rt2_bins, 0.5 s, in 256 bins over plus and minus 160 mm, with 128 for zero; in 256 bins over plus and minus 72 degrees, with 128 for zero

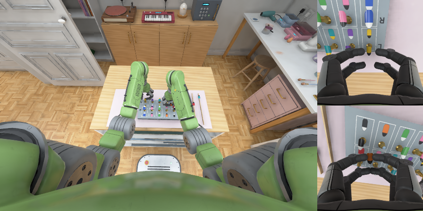R 496 -73 70, 1 0 -100, -22 98 0, 8, tips 19 -12 131, 18 12 131, -18 6 131, -18 -6 131. L 538 110 74, -4 0 -100, 3 100 0, 21, tips 18 18 131, 18 -19 130, -18 -18 131, -18 18 131. Base. Camera 99 1 752, 48 1 -88, 2 -100 0

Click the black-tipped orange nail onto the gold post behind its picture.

0 111 144 130 127 128 110 255 128 128 128 128 128 128 128 128 128 128 128 128 90 159 142 128 129 129 201 128 130 128 128 125 128 128 125 128 128 130 128 128 128 128
